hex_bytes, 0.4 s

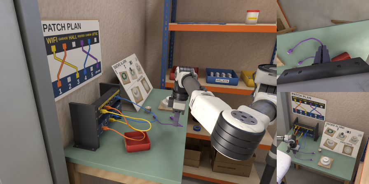R 164 427 716, -8 100 2, -21 0 -98, 3. Camera 1407, 0 37 93, 100 0 0

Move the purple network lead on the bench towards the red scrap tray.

8868D3A94845819A86FF3
